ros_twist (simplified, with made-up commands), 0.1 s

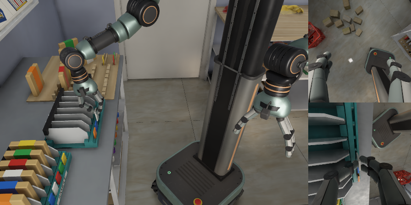R 466 -239 95, -12 17 -98, -80 57 20, 0, tips 0 -10 145, 12 7 147, -12 7 146. L 204 308 221, 16 16 -98, 21 -97 -12, 126, tips 0 75 145, 12 -74 147, -12 -74 147. Base. Camera 724 472 741, -47 -60 -65, -78 62 0

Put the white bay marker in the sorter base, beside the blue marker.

right_twist: {linear: {x: 0.002, y: -0.006, z: -0.050}, angular: {x: 0.00, y: -0.09, z: 0.04}}
right_gripper: {position: 0.000}
right_thumb: {thumb_x: 0.000, thumb_y: 0.000, thumb_z: 0.000}
right_index: {index_x: 0.000, index_y: 0.000, index_z: 0.000}
right_middle: {middle_x: 0.000, middle_y: 0.000, middle_z: 0.000}
left_twist: {linear: {x: 0.000, y: 0.000, z: 0.000}, angular: {x: 0.00, y: 0.00, z: 0.00}}
left_gripper: {position: 0.126}
left_thumb: {thumb_x: 0.000, thumb_y: 0.000, thumb_z: 0.000}
left_index: {index_x: 0.000, index_y: 0.000, index_z: 0.000}
left_middle: {middle_x: 0.000, middle_y: 0.000, middle_z: 0.000}
cmd_vel: {linear: {x: 0.000, y: 0.000}, angular: {z: 0.00}}
